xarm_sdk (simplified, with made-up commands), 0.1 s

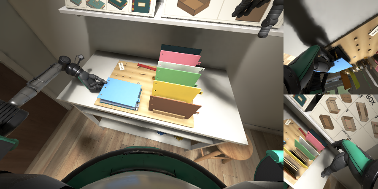R 413 -268 413, 0 0 -100, 100 0 0, 96, tips 15 -12 123, 21 106 124, 4 106 125, -13 107 122, -28 104 102. L 486 225 63, -18 -98 -5, 8 -7 99, 0, tips 14 -40 124, 24 -51 125, 7 -53 125, -10 -43 56, -22 -42 51. Base. Head 1 52. Camera 103 2 526, 55 1 -83, 2 -100 0
right.set_servo_cartesian([412.7, -268.3, 412.5, -179.9, 0.0, 90.0])
right.set_gripper_position(850)
right.move_thumb(15.0, -12.0, 123.1)
right.move_index(21.1, 105.6, 124.2)
right.move_middle(4.0, 106.3, 125.3)
right.move_ring(-12.5, 106.7, 121.6)
right.move_little(-28.1, 104.4, 102.2)
left.set_servo_cartesian([485.7, 225.2, 63.3, 93.1, 5.3, -10.3])
left.set_gripper_position(0)
left.move_thumb(14.4, -40.3, 123.8)
left.move_index(24.0, -50.8, 125.4)
left.move_middle(6.6, -52.9, 124.6)
left.move_ring(-10.0, -42.6, 55.8)
left.move_little(-22.0, -42.3, 50.9)
base.move(0.0, 0.0, 0.0)
head.move(1.4, 52.4)

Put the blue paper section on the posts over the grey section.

right.set_servo_cartesian([412.6, -268.4, 412.5, -179.9, 0.0, 90.0])
left.set_servo_cartesian([485.8, 225.0, 58.8, 92.7, 5.7, -10.2])
left.move_thumb(23.8, -88.1, 90.2)
left.move_index(16.1, -25.9, 110.5)
left.move_middle(3.7, -29.4, 108.2)
left.move_ring(-10.1, -42.7, 55.7)
left.move_little(-21.6, -42.2, 50.8)
base.move(-0.1, 0.0, 0.0)
